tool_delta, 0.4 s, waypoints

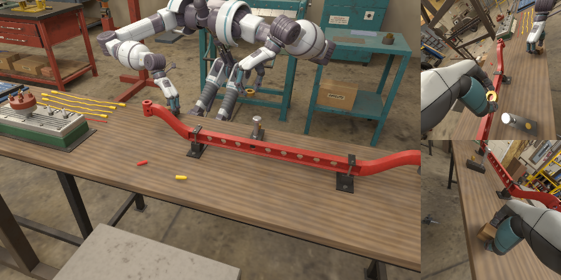R -198 739 1310, 0 100 0, 51 0 -86, 24, tips 22 33 153, 29 78 154, 5 77 155. L 148 508 1071, 0 100 -1, 95 0 30, 31, tips 20 -29 153, 30 -79 154, 6 -81 155. Base. Camera 1578, 0 58 82, 100 1 0

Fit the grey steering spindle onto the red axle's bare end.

R510521499500500464485t501518495i500491497m500493497 L500500500500500500485t505463488i499521493m501515494 B500500500
